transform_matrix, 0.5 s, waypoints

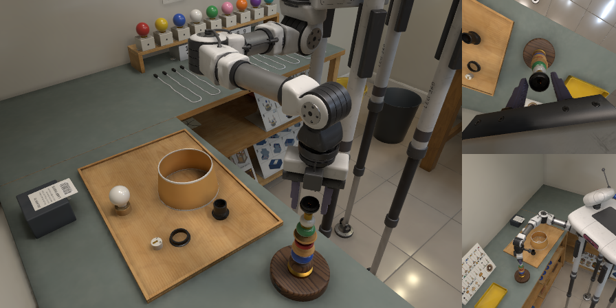R 368 538 241, 0 1 -100, -91 42 0, 47. Base. Camera 580 1016 762, -10 -78 -61, -99 14 -3
matrix: -0.418 -0.908 0.002 0.368 -0.908 0.418 0.005 0.538 -0.006 0.001 -1.000 0.241; gripper: 0.047
base: 0.000 0.000 0.000

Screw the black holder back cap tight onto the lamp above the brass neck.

matrix: 0.267 -0.964 -0.005 0.369 -0.964 -0.267 0.004 0.537 -0.006 0.004 -1.000 0.241
